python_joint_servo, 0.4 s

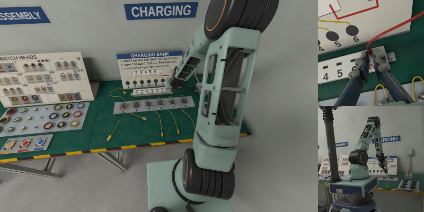R joints 15 34 14 122 12 -16 -19, 611 -16 63, 64 1 -76, 0 -100 -1, 11. Torso joints 322. Base. Camera -6 127 650, 60 -7 -79, -11 -99 0
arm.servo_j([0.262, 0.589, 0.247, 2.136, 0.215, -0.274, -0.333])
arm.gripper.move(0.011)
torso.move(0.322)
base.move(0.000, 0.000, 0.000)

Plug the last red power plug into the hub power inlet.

arm.servo_j([0.262, 0.615, 0.248, 2.130, 0.210, -0.292, -0.333])
arm.gripper.move(0.006)
